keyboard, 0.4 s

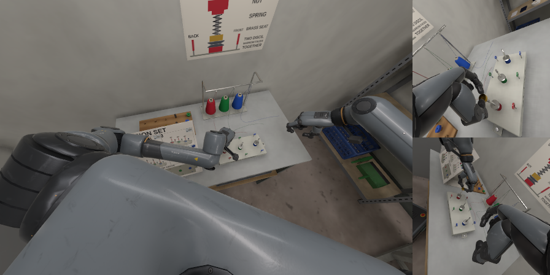R 390 519 297, 0 100 -1, -86 1 51, 19, tips 17 22 107, 26 71 109, 6 44 75, -13 40 66. L 98 626 296, 1 100 1, -52 1 -86, 5, tips 17 -30 108, 25 -58 109, 6 -45 64, -14 -42 56. Base. Head 22 62. Camera 741, 0 88 47, 100 0 0

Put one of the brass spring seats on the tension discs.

L> d1 f5 s1 x5
